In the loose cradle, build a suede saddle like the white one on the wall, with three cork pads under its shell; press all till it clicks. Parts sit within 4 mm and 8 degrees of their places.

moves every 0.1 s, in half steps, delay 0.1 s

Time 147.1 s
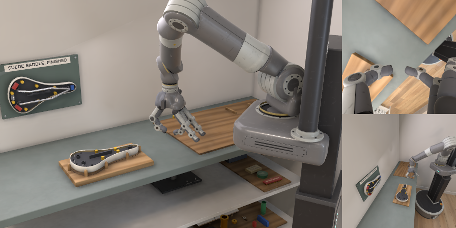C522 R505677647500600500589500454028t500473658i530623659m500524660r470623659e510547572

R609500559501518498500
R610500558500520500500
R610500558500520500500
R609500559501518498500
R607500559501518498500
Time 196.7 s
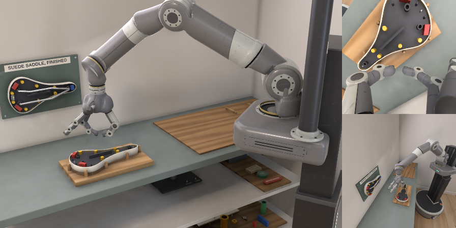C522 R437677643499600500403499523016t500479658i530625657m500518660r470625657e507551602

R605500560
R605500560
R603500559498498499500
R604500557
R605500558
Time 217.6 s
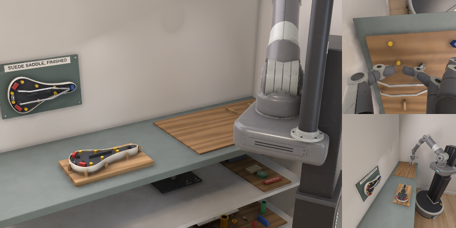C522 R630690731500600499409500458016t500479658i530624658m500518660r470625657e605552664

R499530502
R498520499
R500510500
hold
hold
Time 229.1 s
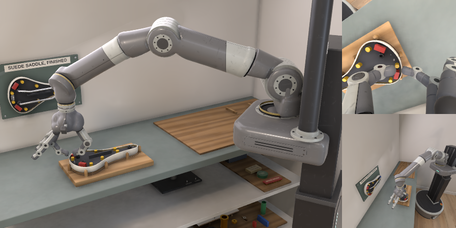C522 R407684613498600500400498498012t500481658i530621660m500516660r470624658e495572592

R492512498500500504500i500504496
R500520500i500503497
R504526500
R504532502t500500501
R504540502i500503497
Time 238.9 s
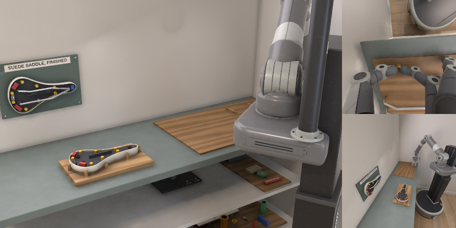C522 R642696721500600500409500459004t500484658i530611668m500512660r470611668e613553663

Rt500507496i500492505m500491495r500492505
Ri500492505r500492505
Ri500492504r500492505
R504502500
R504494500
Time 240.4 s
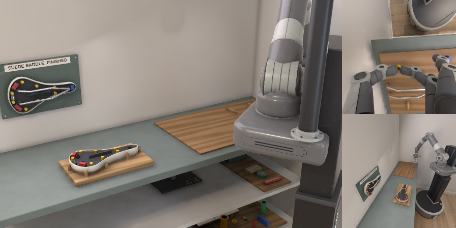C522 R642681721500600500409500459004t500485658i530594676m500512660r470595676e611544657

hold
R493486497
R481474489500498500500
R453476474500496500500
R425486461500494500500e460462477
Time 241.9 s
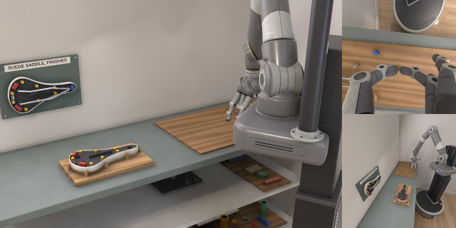C522 R578677688500600500418500443004t500485658i530594676m500512660r470595676e580523637

R389500444500492500500
R389500444498490499500
R390500442497490501500
R392500443499492502500
R392500443499492502500
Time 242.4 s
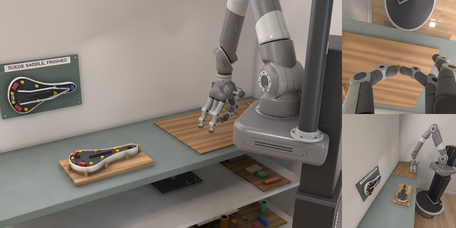C522 R547677673500600500423500436004t500485658i530594676m500512660r470595676e565521629

R389500444499490502500
R389500444499490502500e444504469
R390500442500490500500
R392500443500490500500
R392500443499492502500
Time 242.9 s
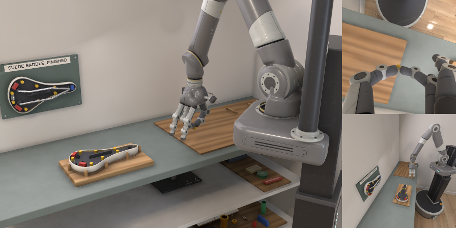C522 R517677657501600500429501429004t500485658i530594676m500512660r470595676e549522620

R392500443499492502500
R392498443499490502500
R390498442499490502500
R389500444499492502500
R391500445500492500500
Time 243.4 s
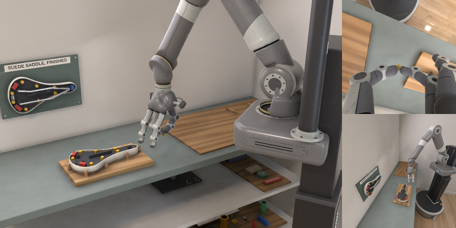C522 R486677642500600500435500424004t500485658i530594676m500512660r470595676e535527613

R392500443500490500500
R390500442499490502500
R392500443499492502500
R392500443499492502500
R390500442501490503500e447542467
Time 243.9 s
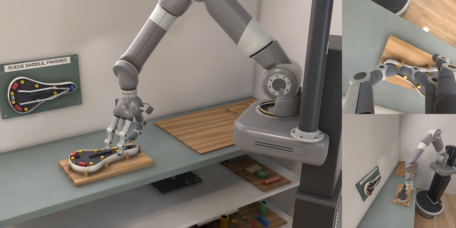C522 R459677627501600500441500419004t500485658i530594676m500512660r470595676e524534608

R389500444501490503500
R392500443499492502500
R391500445500492500500
R393502446500490500500
R406506450501492503500
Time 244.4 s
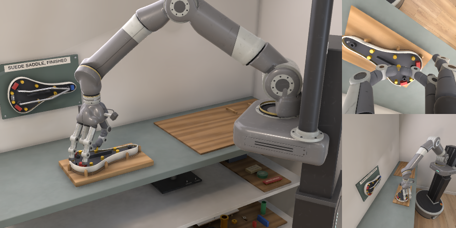C522 R425677610501600500449500414004t500485658i530594676m500512660r470595676e506553598

R425512461501494503500
R455518479
R479522493499498502500
R494514499
hold
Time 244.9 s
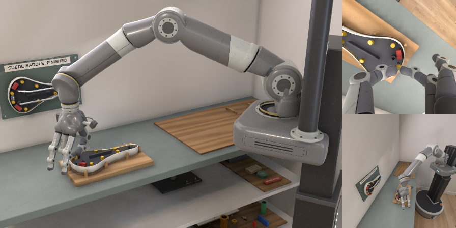C522 R414681604501600500452501412004t500485658i530594676m500512660r470595676e499563595

hold
R500500500499500502500
hold
hold
hold
hold
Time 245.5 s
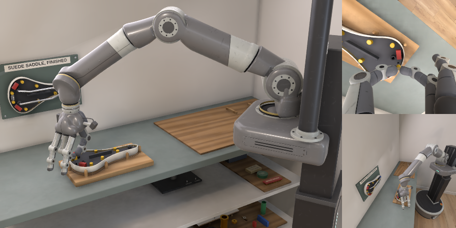C522 R414682604500600500452500412004t500485658i530594676m500512660r470595676e499563596

hold
R501510503
R501520503
R499524502
R500520500
R500512500
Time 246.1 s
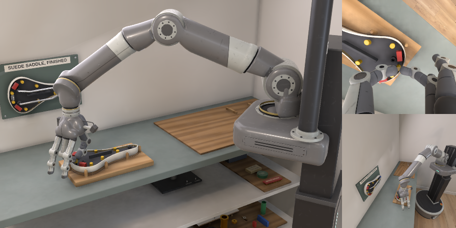C522 R414686605500600500452500412004t500485658i530594676m500512660r470595676e498565596

hold
hold
hold
Rt500504498m500496498
Rt500501500m500499500
Rt500498500m500501500
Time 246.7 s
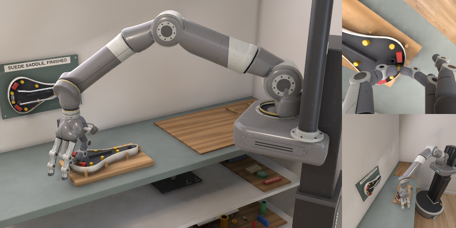C522 R414687605500600500452500412004t500485658i530594676m500512660r470595676e498566596

Rt500497500m500503500
Rt500496500m500504500
Ri500514493m500504500r500513493
Rt500499500i500517491m500502500r500517491
Ri500517490r500516490
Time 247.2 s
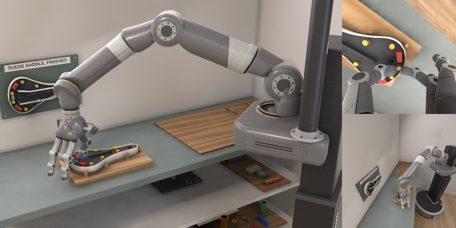C522 R414687605500600500452500412012t500481658i530602673m500516660r470602673e498566596

R500496500i500516489r500516489
R502488501i500513490r500513490
R501484498i500509493
R499488497i500505496r500503497
R495494491497500501500r500504497
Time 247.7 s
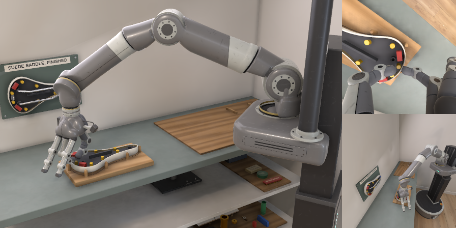C522 R414684605500600500452499412012t500481658i530623659m500516660r470621660e499565596

R491498482494500504500
R490502480494500504500i500501499r500503497
R495510487495500502500r500501499
R499518497
R500524504
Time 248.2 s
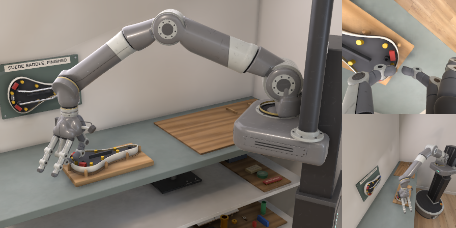C522 R412685601498600495452495412012t500481658i530623658m500516660r470625657e498566597

R502526505
R503534503
R501536503
R500534500t500495506
R499524497
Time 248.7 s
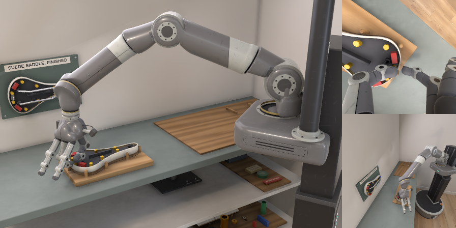C522 R412688602497600496452495413007t500485652i530623658m500516660r470625657e498568597

R498510495t500493509
R498494495t500492510
R497478497t500492510
R498468499501498498500t500493507
R498462499506500496500t500498501
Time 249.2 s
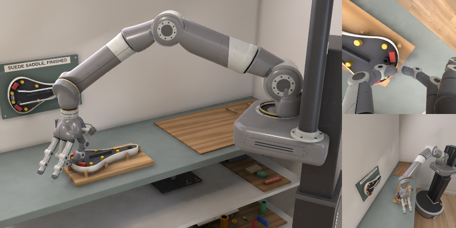C522 R412685601498600496452495412013t500480660i530623658m500516660r470625657e498566597

R501470498508500497500t500503497
R501482498t500504496
R500492500501500498500t500503497
hold
Rt500501499
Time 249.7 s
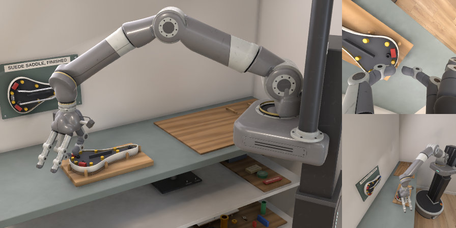C522 R412679601500600500452500412012t500481659i530623658m500516660r470625657e499564594

hold
hold
hold
R512494508500502500500t500496500m500505500
R528486515500506500500
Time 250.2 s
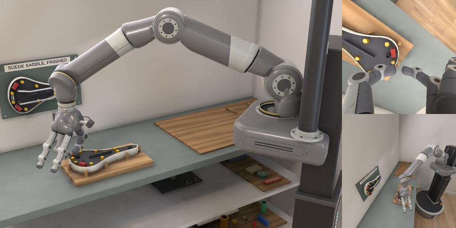C522 R413678601500600500452500412013t500481658i530623658m500517660r470625657e500563594

R555488530500510500500
R577496542500514500500e537438511
R594498550500518500500
R603498554500520500500
R605500558500520500500
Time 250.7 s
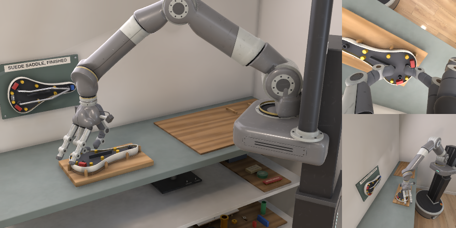C522 R434677613499600500440499420020t500477658i530623658m500521660r470625657e511546598

R605500558501520498500
R606500556499520497500
R607500554499520497500
R606500556501520498500
R604500557501522498500
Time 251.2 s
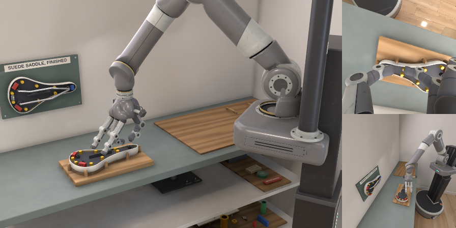C522 R464677628499600500425499433020t500477658i530623658m500521660r470625657e525533605

R604500557499520497500
R606500556499520497500
R606500556500520500500
R606500556500520500500
R605500558501520498500
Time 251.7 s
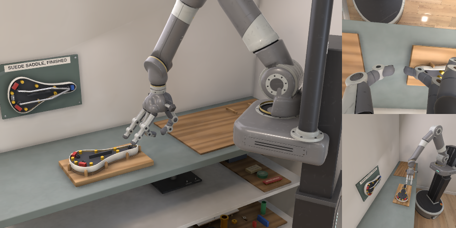C522 R490677642499600500415499448020t500477658i530623658m500521660r470625657e535526611

R605500558501520498500e540484519
R606500556501522498500
R605500555501520498500
R604500557499520497500
R605500558498520499500
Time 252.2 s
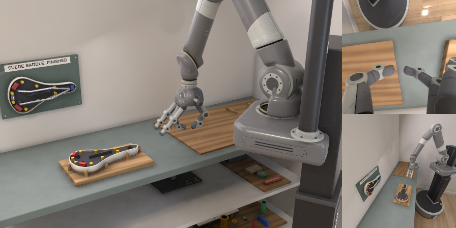C522 R520677658499600500406499465020t500477658i530623658m500521660r470625657e548522618

R606500556500520500500
R606500556501520498500
R606500556501520498500
R605500558501522498500
R605500558501522498500
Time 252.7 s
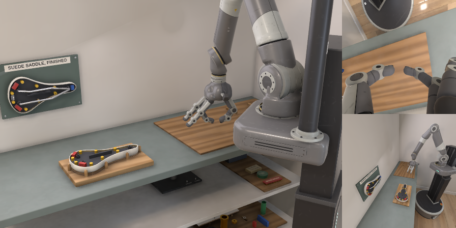C522 R549677673499600500401499484020t500477658i530623658m500521660r470625657e561521627

R605500555501520498500
R605500555500520500500
R606500556500520500500
R606500556501520498500e533516533
R604500557501520498500e531518534
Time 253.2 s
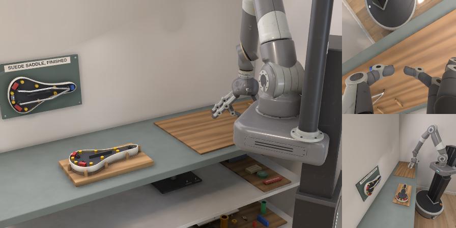C522 R582677690499600500400499506020t500477658i530623658m500521660r470625657e576524638

R595502551501518498500
R585508544501516498500
R560528532500512500500
R535544519501508498500
R514542509
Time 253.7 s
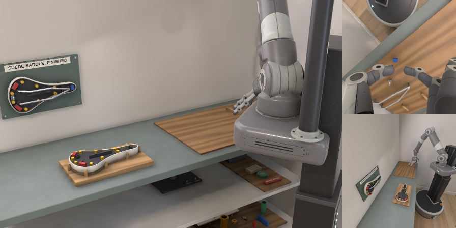C522 R602682701500600499402500520020t500477658i530623658m500521660r470625657e584531649

R501528503
R500514500502500501500
R501506498
hold
R498500499
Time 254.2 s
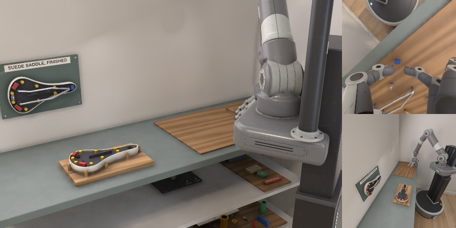C522 R602687701500600500402500520020t500477658i530623658m500521660r470625657e585534651

hold
hold
hold
R503510499500498500500
R504522500
R504532500500498500500
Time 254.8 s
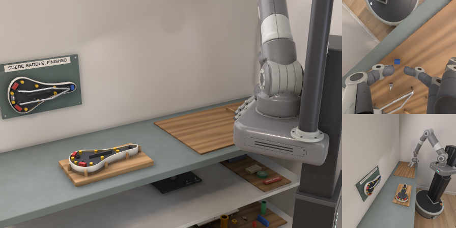C522 R602687701500600500402500519020t500477658i530623658m500521660r470625657e586534652

R504536500
R503530499
R500520500
R500508500
R500502500
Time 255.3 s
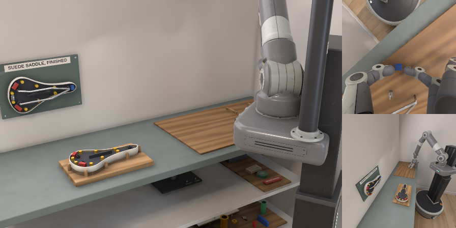C522 R603696701500600500402500519020t500477658i530623658m500521660r470625657e588540657

hold
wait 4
Rt500507500m500495500
R501500498
Rm500495500
Rt500504500m500495500
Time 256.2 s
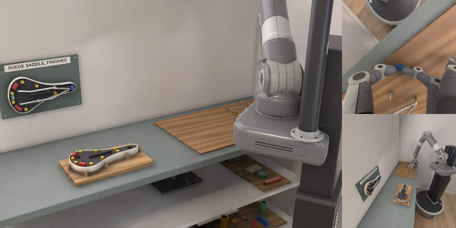C522 R603696701500600500402500519011t500483659i530623658m500517661r470625657e588539657

Rt500499499i500501499m500497499
Rt500501498i500499501m500494497r500495504
Ri500497503m500495497r500493506
Rt500504497i500496504m500494497r500492506
Ri500495504r500492506
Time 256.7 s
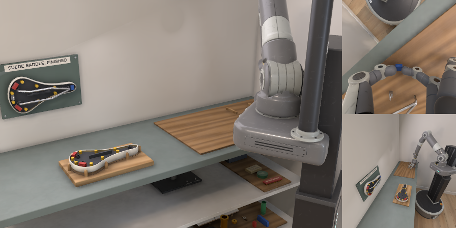C522 R603696701500600500402500519010t500482658i530621661m500516660r470618662e588539657

Rt500505498i500494505m500493497r500492506
Rt500505497i500495503m500492496r500492505
Rt500506497i500497502m500491496r500492505
Ri500497502r500492505
Ri500492505m500490495r500492505
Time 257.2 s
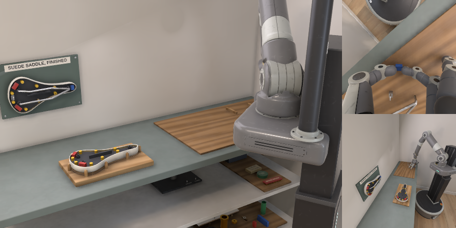C522 R603696701500600500402500519010t500482658i530612667m500516660r470607670e588539657

Rr500492505
Ri500493504r500493504
R500494500t500507496i500494503
R502478501i500494503
R500460500i500494503
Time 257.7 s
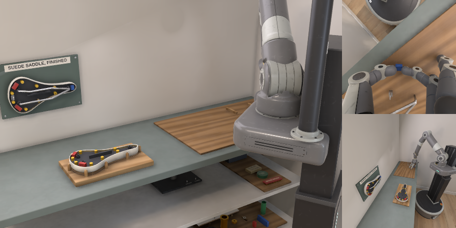C522 R603694701500600500402500519010t500482658i530601673m500516660r470598675e588538656

R498444499
R499446497i500496502r500498500
R500462500
R502480501
R501490503
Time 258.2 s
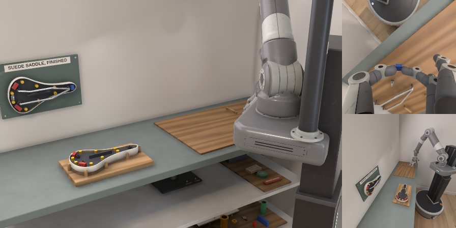C522 R603682701500600500402500519010t500482658i530596676m500516660r470595676e586531648

R500496500
hold
hold
hold
R495486497
R484474492500502500500
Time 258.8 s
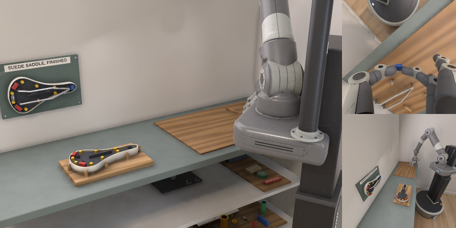C522 R603681701500600500402500519010t500482658i530596676m500516660r470595676e586530647

R456474480500508500500
R430484470500512500500e452480471
R408494462500514500500
R394500453498518499500
R393500450498520499500
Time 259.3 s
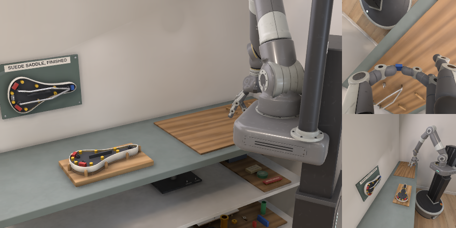C522 R586677693500600500404500528010t500482658i530596676m500516660r470595676e577526641

R391500449500518500500
R390500451500518500500
R390500451499520502500
R392500452499520502500
R392500452499518502500
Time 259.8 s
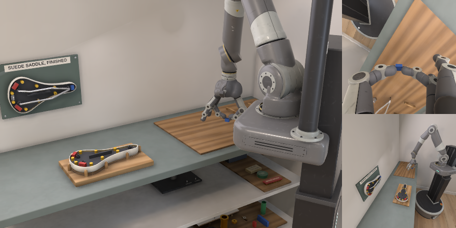C522 R553677679500600500412500548010t500482658i530596676m500516660r470595676e557523628

R390500451500518500500
R390500451500518500500
R390500451499518502500
R392500452499520502500
R392498452499520502500
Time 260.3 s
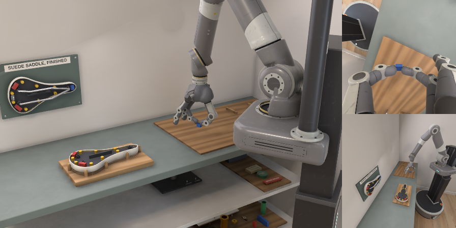C522 R525677667500600500421500561010t500482658i530596676m500516660r470595676e545524619

R390498451499518502500
R390500451499518502500e445520448
R392500452500518500500e446524446
R390500451500518500500
R392500452499520502500
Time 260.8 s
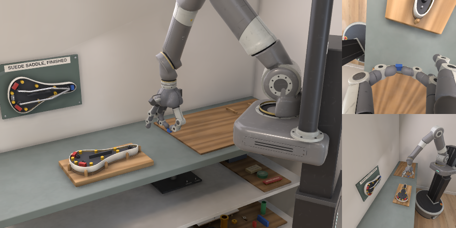C522 R495677653500600500434500575010t500482658i530596676m500516660r470595676e530529605

R392500452499520502500
R394502453501518503500
R407506459502516501500
R427510468500512500500
R456516482499506502500
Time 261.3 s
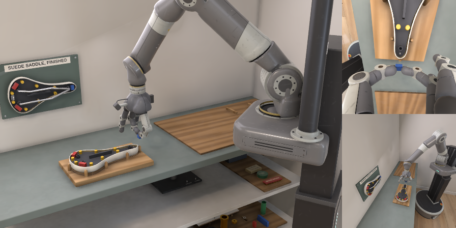C522 R465678640501600500449500586010t500482658i530596676m500516660r470595676e515539592

R481520493
R495512497
R498504499499502502500
hold
hold
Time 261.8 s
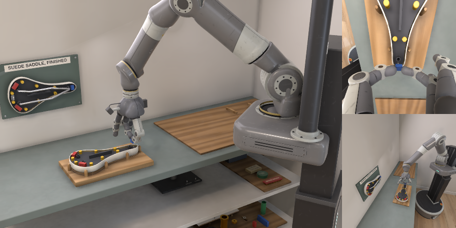C522 R462681639500600500450500587010t500482658i530596676m500516660r470595676e513541592

R502500501
hold
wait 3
R503512499
R505522498
R504524500
